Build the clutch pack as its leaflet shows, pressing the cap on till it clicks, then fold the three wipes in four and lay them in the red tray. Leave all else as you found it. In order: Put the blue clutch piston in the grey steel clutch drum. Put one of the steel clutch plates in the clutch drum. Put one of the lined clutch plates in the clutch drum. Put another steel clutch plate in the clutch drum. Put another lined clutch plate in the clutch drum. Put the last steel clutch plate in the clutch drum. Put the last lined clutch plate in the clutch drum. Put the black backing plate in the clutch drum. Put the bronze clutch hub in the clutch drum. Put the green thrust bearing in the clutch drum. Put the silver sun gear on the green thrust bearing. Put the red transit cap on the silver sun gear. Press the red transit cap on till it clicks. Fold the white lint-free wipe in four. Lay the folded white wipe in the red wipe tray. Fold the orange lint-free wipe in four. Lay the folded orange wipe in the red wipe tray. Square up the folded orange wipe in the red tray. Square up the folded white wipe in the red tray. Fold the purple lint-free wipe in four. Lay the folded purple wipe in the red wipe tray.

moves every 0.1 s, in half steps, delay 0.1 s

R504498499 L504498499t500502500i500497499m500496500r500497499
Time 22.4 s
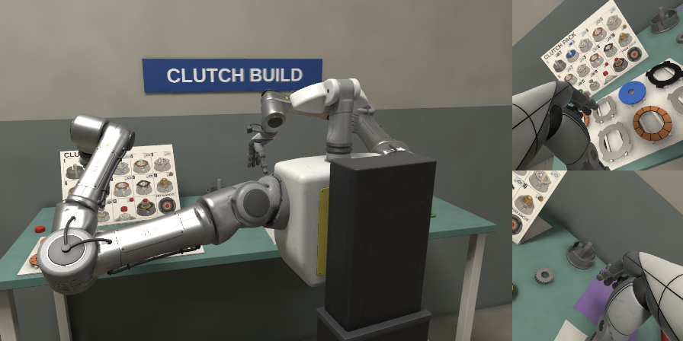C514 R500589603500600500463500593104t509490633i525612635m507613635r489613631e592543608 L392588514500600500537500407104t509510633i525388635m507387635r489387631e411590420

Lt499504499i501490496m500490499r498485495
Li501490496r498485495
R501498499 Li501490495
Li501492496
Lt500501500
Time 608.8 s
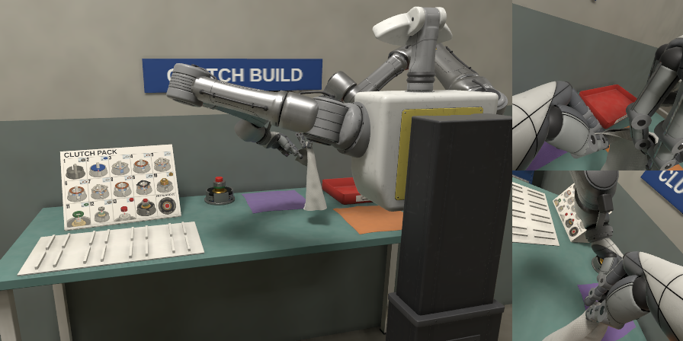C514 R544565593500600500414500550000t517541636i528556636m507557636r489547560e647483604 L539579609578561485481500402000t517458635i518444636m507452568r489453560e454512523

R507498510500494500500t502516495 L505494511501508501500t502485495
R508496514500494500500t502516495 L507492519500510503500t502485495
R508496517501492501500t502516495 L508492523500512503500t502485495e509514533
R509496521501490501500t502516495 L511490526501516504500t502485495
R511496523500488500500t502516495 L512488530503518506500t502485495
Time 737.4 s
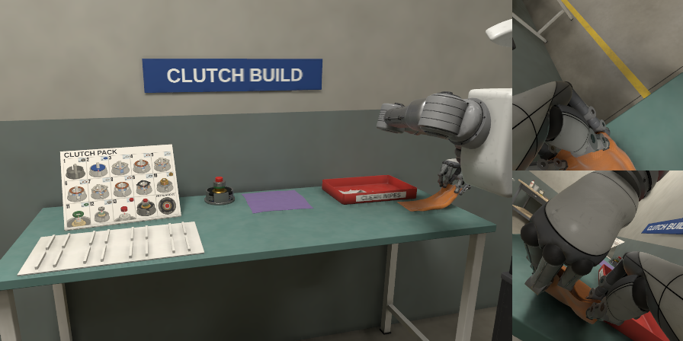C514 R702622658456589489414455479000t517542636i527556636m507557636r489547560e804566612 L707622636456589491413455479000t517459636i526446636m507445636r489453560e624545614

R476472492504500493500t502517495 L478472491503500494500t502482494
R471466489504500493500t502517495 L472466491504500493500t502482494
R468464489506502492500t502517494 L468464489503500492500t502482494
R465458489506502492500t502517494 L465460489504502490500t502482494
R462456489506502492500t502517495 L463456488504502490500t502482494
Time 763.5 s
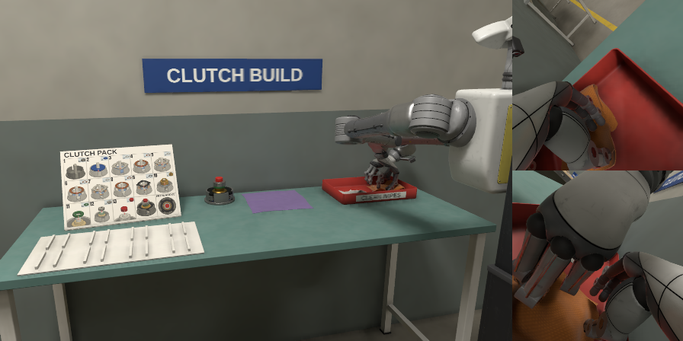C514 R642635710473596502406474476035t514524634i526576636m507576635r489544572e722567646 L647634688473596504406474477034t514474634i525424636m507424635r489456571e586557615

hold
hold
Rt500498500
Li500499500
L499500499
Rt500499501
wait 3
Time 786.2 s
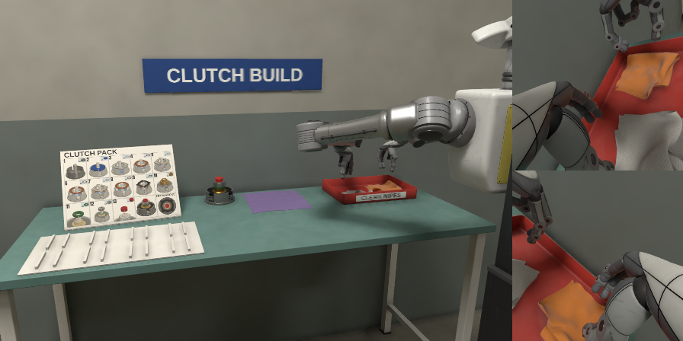C514 R649612692500600500464500593047t513519634i525582635m507582635r489544572e745558650 L601615683500600500458500409061t512488634i525410636m507410635r489456572e547556583

R452498493500504500500 L459476492500474500500t501483498i500508499m500508498r500500498
R449498493500506500500 L451488489501472501500t500500501i500502500m500502500r500501500
R449498493501506501500e439498500 L444494487501472501500t500501500i500501500m500501500
R449498493501506501500 L444498487500472500500t500487498i499508499m500508499r500500499
R449496493 L445498489500472500500t500501500i500502500m500501500r500499500
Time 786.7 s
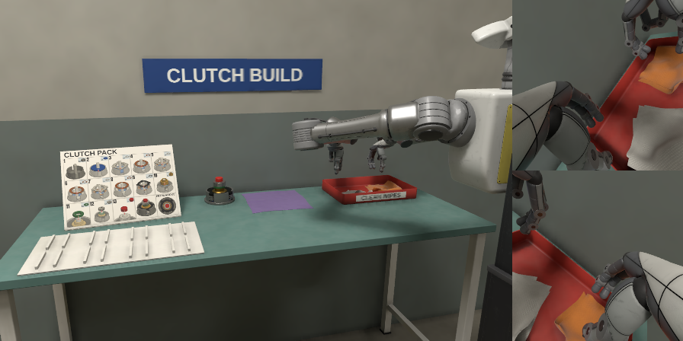C514 R637612691500600500468500595047t513519634i525582635m507582635r489544572e734559650 L589611682500600500479500402049t513480634i525415635m507416635r489457571e543555577

R451498492500504500500 L445498489500472500500
R452496493503506500500 L445498486499472501500r500500501
R451496495503506500500 L444496487500472503500
R452498493501504501500 L448498489501472501500t500501500
R458498493501504501500 L454498489500474500500e495500489
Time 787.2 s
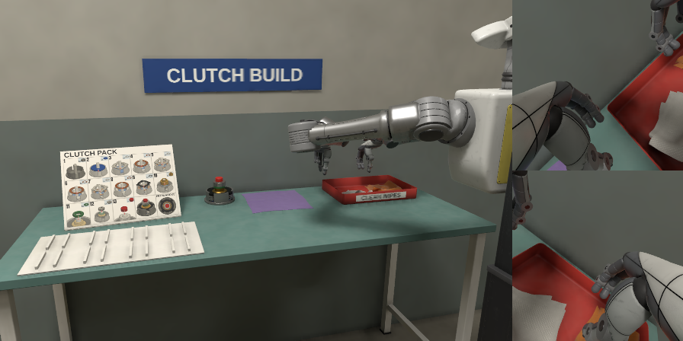C514 R623612690501600500473500596047t513519634i525582635m507582635r489544572e718559648 L574611679500600500505500400047t513481634i525418635m507417635r489456571e540556571

R466496494501504501500 L462498489499480501500e496496493
R475496494 L470498492499486501500e499496499
R486498497500502500500 L482498495501490501500
R493500498 L490496496501494501500
R497498497
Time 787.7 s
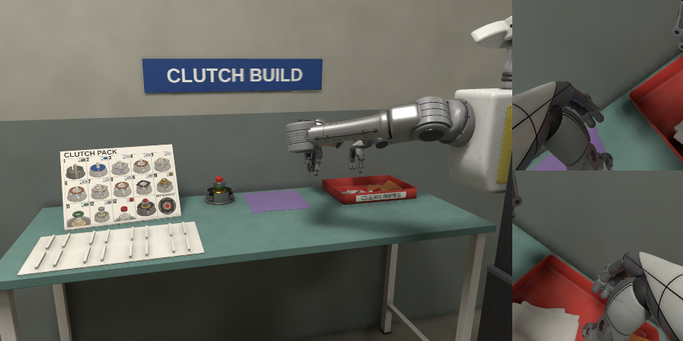C514 R613612689500600500476500597047t513519634i525582635m507582635r489544572e708558645 L564611677500600500522500403047t513481634i525418635m507417635r489456571e538555568

hold
hold
hold
B500502500
L501498499 B499509500
R501498499 L501498499500498500500 B497520500
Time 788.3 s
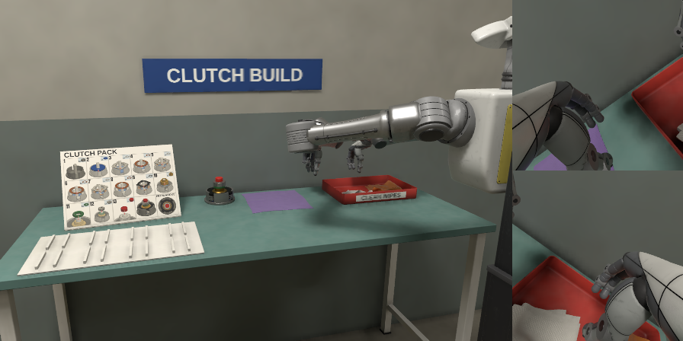C514 R612612689500600500476500597047t513519634i525582635m507582635r489544572e706558645 L563611677500600500523500403047t513481634i525418635m507417635r489456571e536555567

B496530500
L494500494 B494540500
B493547500
B492553500
B492557500
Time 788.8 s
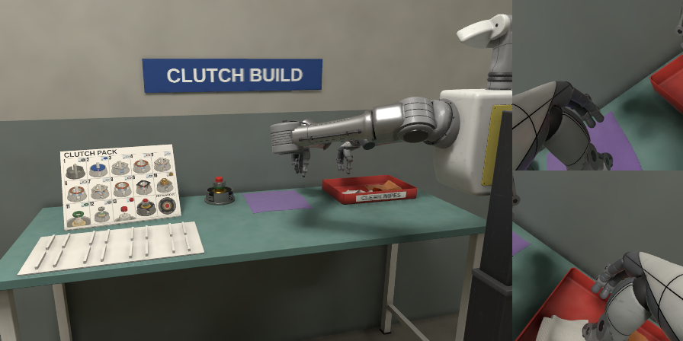C514 R597612683500600500476500597047t513519634i525582635m507582635r489544572e691558639 L547611670500600500524500403047t513481634i525418635m507417635r489456571e522555561

B492560500
B492561500
B492558500
B492554500
B493549500
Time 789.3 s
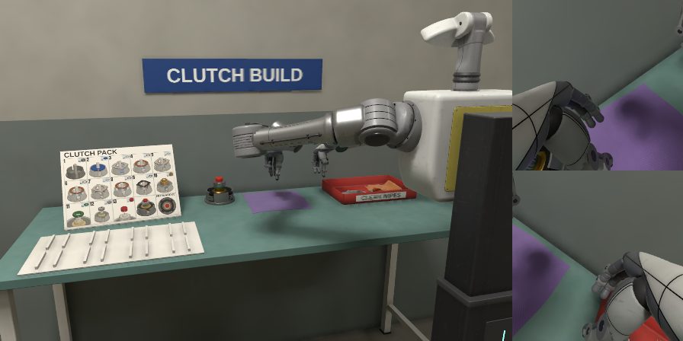C514 R567612671501600500476500597047t513519634i525582635m507582635r489544572e662558627 L517612659500600500524500403047t513481634i525418635m507417635r489456571e492555550

B494542500
B495533500
B496523500
B498513500
hold
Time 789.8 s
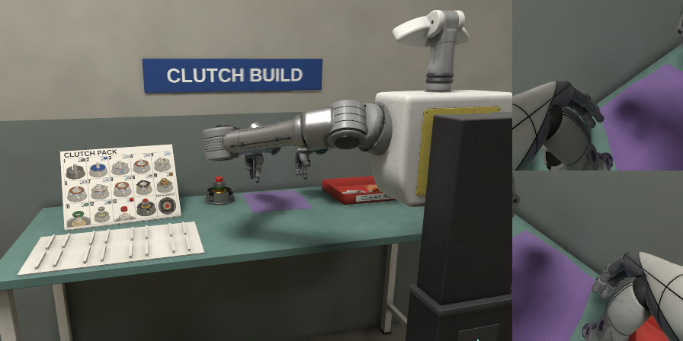C514 R547612663501600500476500597047t513519634i525582635m507582635r489544572e643558619 L497612651500600500524500403047t513481634i525418635m507417635r489456571e473555542

hold
hold
hold
hold
hold
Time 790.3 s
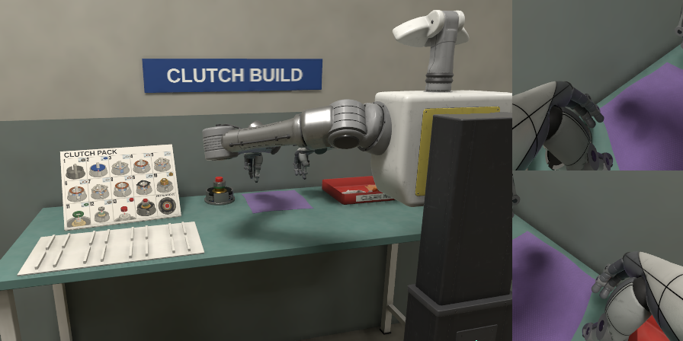C514 R547612663500600500476500597047t513519634i525582635m507582635r489544572e642558619 L498611651500600500524500403047t513481634i525418635m507417635r489456571e472555541

hold
hold
R504502502 L503502500
R501508501 L500508503
R500518506 L500518508
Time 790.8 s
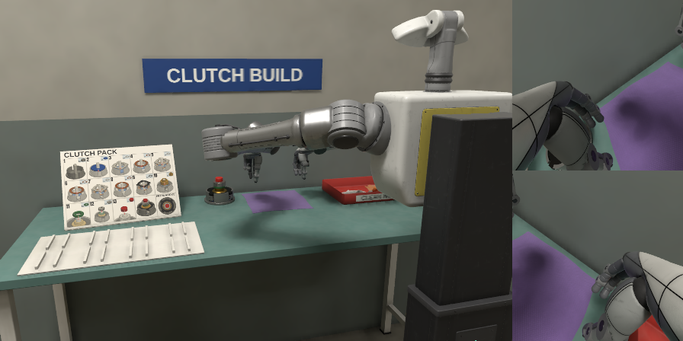C514 R547612663500600500476500597047t513519634i525582635m507582635r489544572e642558619 L497612651500600500524500403047t513481634i525418635m507417635r489456571e472555542

R500526511 L500526514500502500500
R500534517500502500500 L498534518
R500538520501502501500 L498538521
R500540520 L498538521
R501540518501502501500 L498538521501502501500
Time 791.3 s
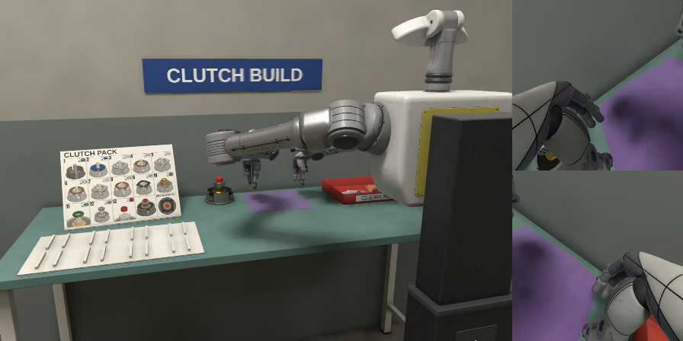C514 R546620667500600500477500597047t513519634i525582635m507582635r489544572e639562617 L496620655500600500523500403047t513481634i525418635m507417635r489456571e475560545

R500542514 L500540517
R500542511 L500542514
R503538509 L500538508
R503532503e482512487 L503534503
R504524499 L501524499
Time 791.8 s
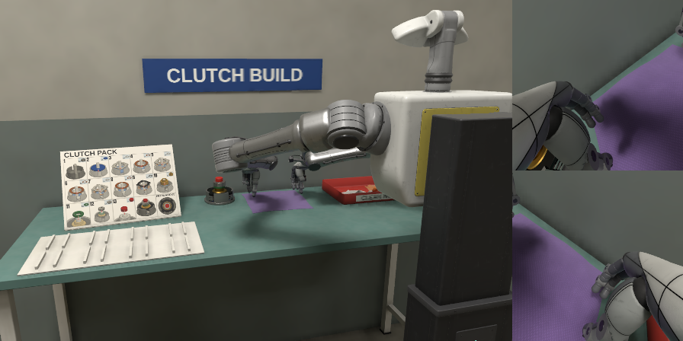C514 R546632672500600500478500597047t513519634i525582635m507582635r489544572e634568612 L495632660500600500522500403047t513481634i525418635m507417635r489456571e480568549

R503514497 L503514497
R502510496 L503510497
R503510497 L501510499
R504510499 L501510499
R504510499 L503510497
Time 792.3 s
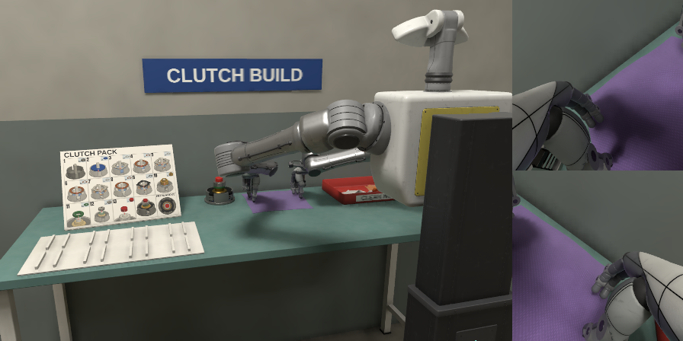C514 R546637672500600500478500597047t513519634i525582635m507582635r489544572e633570611 L495637660500600500522500403047t513481634i525418635m507417635r489456571e481570549

R503506497 L503506497
R503502497 L503502497
hold
L503500500
hold
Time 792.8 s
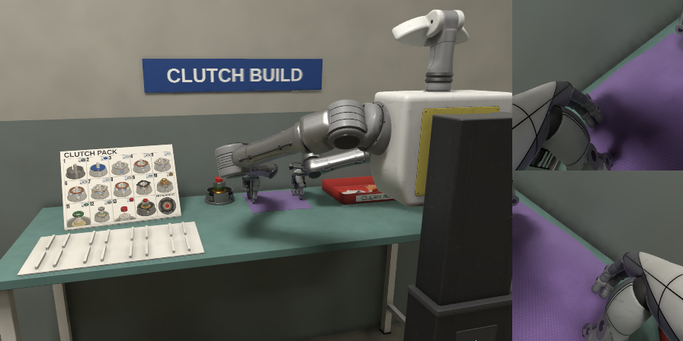C514 R546638672500600500478500597047t513519634i525582635m507582635r489544572e633571611 L495638660500600500522500403048t513481634i525418635m507417635r489456571e482571549

R503502497m500501500
Rt501503500i500499501m500499501 Lt500498500i500501500m500501500
Rt501507500i500496501m500495501 Lt501495500i500505500m500505500
Rt502510500i500492500m500492500 Lt501491500i500508500m500508500
Rt502512500i500490500m500488500 Lt502489500i500511500m500511500
Rt501505500i500494500m500499500 Lt501495500i500505500m500504500
Rt501506500i500495500 Lt500495499i500503499m500501500r500500499
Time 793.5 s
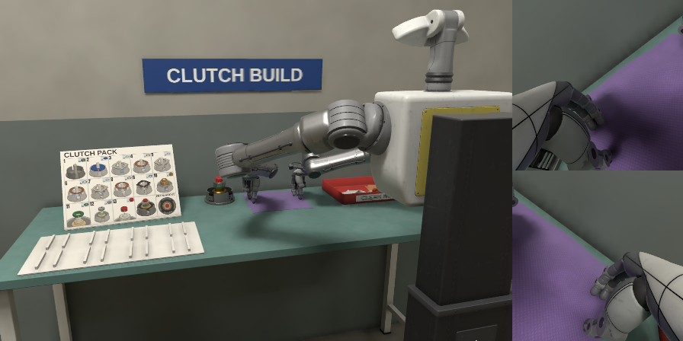C514 R546638672500600501478499597035t514526635i525575636m507578636r489544572e633571611 L495638660500600500522500403035t514475634i526424636m507425635r489456571e482571549

Rt501505499m500497499r500500499 Lt501490498i499505499m500503499r500500497
Rt501509498i500497499m500493499r500500498 Lt501489498i499506499m500505499
Rt501513496i500496498m500491498r500500497 L501500499t500491498r500500497
Rt501513497i500496499r500500497 Lt500495499i500505499m500504499r500500497
Rt501510498m500497499r500500497 Lt499497499i500505499r500500497
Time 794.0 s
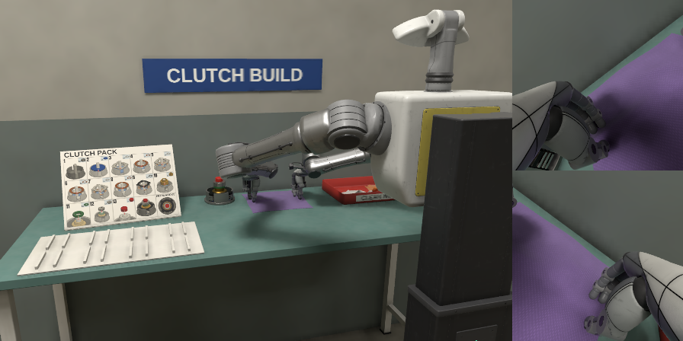C514 R546638672500600500477500597022t515531634i525568635m507571635r489544570e633571611 L495638660500600500522500403017t516463632i525429635m507430634r489456568e482571549

Rt500506499r500500497 Lt499506502i501501500m500500501r500500504
Rt500504499i500498500m500498500r500500497 Lt499505501i500499500m500498501
Rt500503499i500498500m500497500r500500497 Lt499500501i500501500m500501501r500500503
R503498497t499503500i500497500r500501497 L501498499t500502501i500501501m500500501r500500502
Rt499502500r500501497 Lt500499500i500500501r500500501
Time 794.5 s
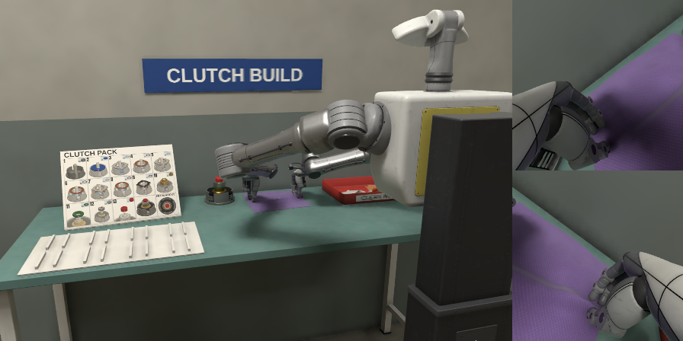C514 R546638672500600501478499597009t517541632i525566635m507567634r489544564e633571611 L495638660500600500522500403017t516465633i526430635m507432635r489456570e482571549

Rt499501500r500501497 Lt500495499i499503499m500503499r500500498
Rt499499501m500500501r500501498 L503498497t500493499i499504499m500504499
Rt499498501i500499500r500501500 Lt500496499i500503499m500503499r500500497
Rt499497501m500501501r500500502 Lt499506502i501499501m500497501r500500499
Rr500499503 Lr500500503
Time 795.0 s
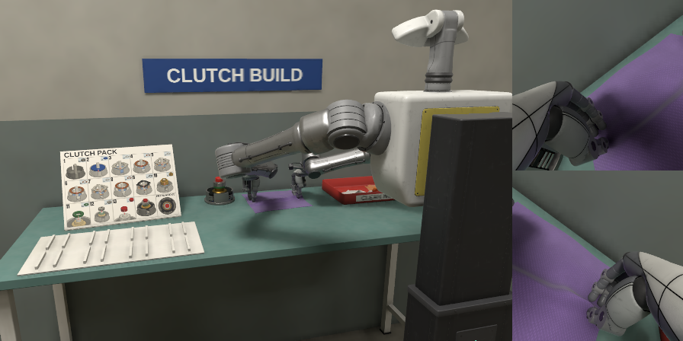C514 R545638672500600500478499597009t517540633i525564635m507566634r489546562e633571611 L495638660500600500522500403009t517460633i525433635m507435634r489456568e482571549

Rr500499504 Lt499506501
Lt499504500i500498500
Rt499498500r500499503 Li500498500
Rt499500500m500499500r500499503 Lt499504500i500497500m500498500
Rt500505499i500497499m500498499r500500501 L501494499t499507500i500494500m500494500
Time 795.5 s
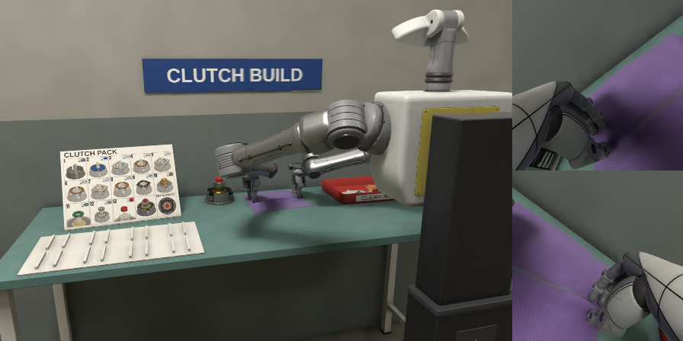C514 R546638672500600500478499597011t517538633i525565635m507566635r489544567e633571611 L495638660500600500522500403020t516467634i526431635m507432635r489456571e482571549

R501500499t500508498i499495499m500496499r500501497 L501488499t498511500i500489500m500489500
Rt500507498r500500497 L501484499t498510500i500489500m500489500
Rt500505498r500500497 L503482497t499509500i500490500m500490500
Rt499503499r500501497 L503482494t499508500i500492500m500491500
Rt499502500i500497499m500499500r500501497 L504484493t499508500i500492500m500491500
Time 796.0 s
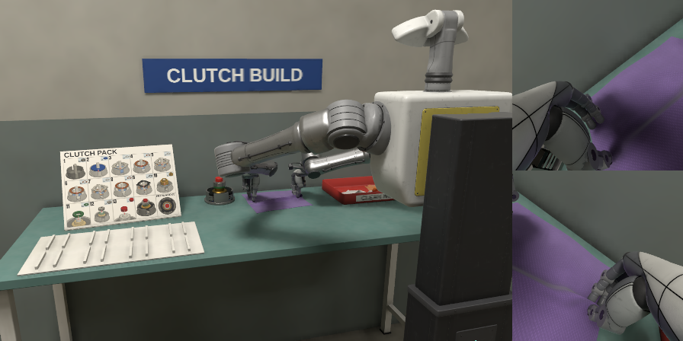C514 R545638672500600501478499597001t518545632i525562635m507562634r489544565e633571610 L495636660500600500522500403045t514480634i526418635m507419635r489456571e481569549

Rt499502500r500501497 L503488492t499506500
Rt499502500m500498500r500501498 L504492493
Rt499503499i500496499 L504496493
Rt499503499 L503498494
Rt500503499i499496499m500497499 L503498494
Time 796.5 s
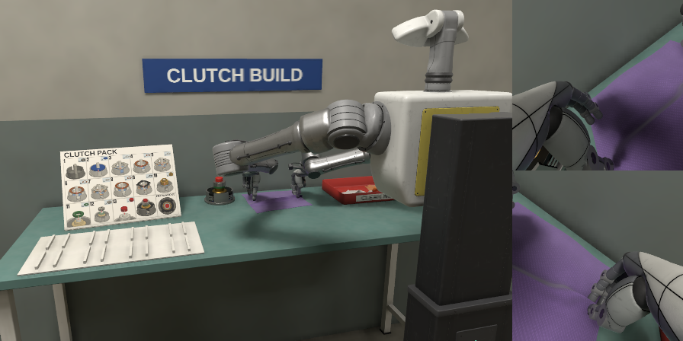C514 R545638672500600500478499597000t518545632i525561635m507562634r489546561e633571610 L496634659500600500522500403061t512488634i526411635m507410635r489456571e480568548

Rt500503499
Rt500504499
Rt500504499
Rt500504499
Rt500504499
Rt500504499
Rt500504499i500495499
Rt500504499
Rt500504499
Rt500505499m499496499
Rt500505498
Rt500505498i499495498 L502502496503500500500
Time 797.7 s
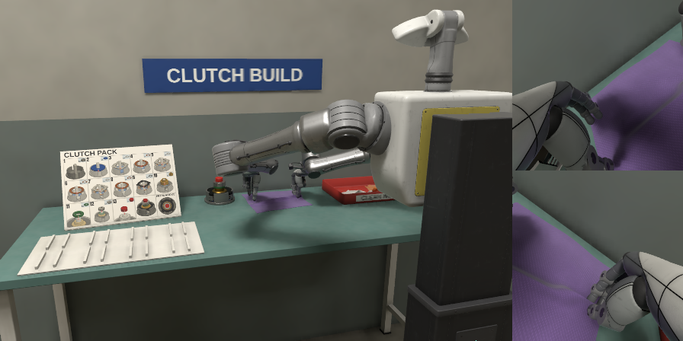C514 R545638672500600501478499597000t518545633i526561635m506562635r489546560e633571610 L496634658500600500522500403061t512488634i526411635m507410635r489456571e480568547

Rt500506498 L503506494
Rt500506498 L503512494
Rt500506498 L504512496
Rt500506498 L504512496
Rt500506498 L503510497
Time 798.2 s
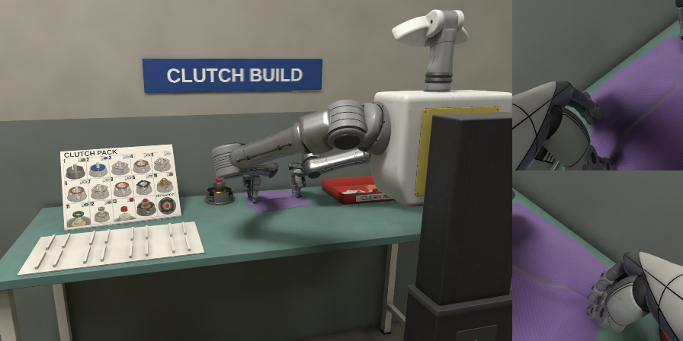C514 R545638672500600501478499597000t518545633i526561635m506561635r489546560e633571610 L496637657500600501522501403061t512488634i526410635m507410635r489456571e480571546

Rt500506498 L503508497
Rt500506498 L503504497
Rt500506498
Rt500506498 L501500499
Rt500506498
Rt500506498
Rt500506498 Lt501497500i500502500m500502500
Rt500506498 Lt501493500i500506500m500505500
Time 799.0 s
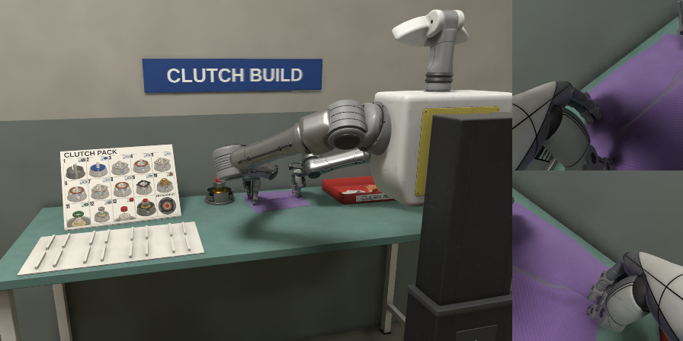C514 R545638672500600501478499597000t518545633i526561635m506561635r489546560e633571610 L496638657500600501522501403061t512488634i526411635m507410635r489456571e480571546

Rt500506498 Lt502490500i500509500m500509500
Rt500506498 Lt502488500i500511500m500511500
Rt500506498 Lt502489500i500505500m500511500
Rt500506498 Li500505500m500504500
Rt500506498 Lt501496500i500504500m500503500
